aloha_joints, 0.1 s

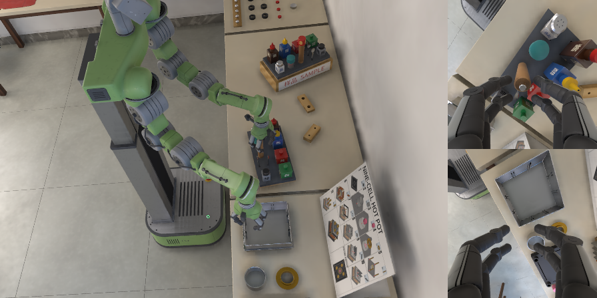R joints 45 1 86 28 115 153 93, 411 -529 228, 0 0 -100, 92 -39 0, 40, tips 19 -28 146, 18 28 147, -18 28 146, -18 -28 146. L joints -39 16 51 41 52 -137 -45, 481 -132 137, 0 1 -100, 73 69 0, 35, tips 19 25 147, 18 -25 146, -18 -24 146, -18 24 147. Torso joints 742. Base. Camera 464 -1173 1612, -8 57 -82, 99 -1 -11
[-0.689, 0.279, 0.885, 0.713, 0.905, -2.399, -0.785, 0.27, 0.019, 0.025, 0.147, 0.018, -0.025, 0.146, -0.018, -0.024, 0.146, -0.018, 0.024, 0.147, 0.788, 0.019, 1.494, 0.490, 2.015, 2.676, 1.625, 0.32, 0.019, -0.028, 0.146, 0.018, 0.028, 0.147, -0.018, 0.028, 0.146, -0.018, -0.028, 0.146, 0.742, 0.000, 0.000, 0.000]

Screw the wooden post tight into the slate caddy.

[-0.671, 0.251, 0.977, 0.618, 0.871, -2.347, -0.342, 0.28, 0.019, 0.025, 0.147, 0.018, -0.025, 0.147, -0.018, -0.024, 0.146, -0.018, 0.024, 0.147, 0.788, 0.019, 1.495, 0.489, 2.015, 2.677, 1.625, 0.32, 0.018, -0.028, 0.146, 0.018, 0.028, 0.147, -0.018, 0.028, 0.147, -0.018, -0.028, 0.146, 0.742, 0.000, 0.000, 0.000]
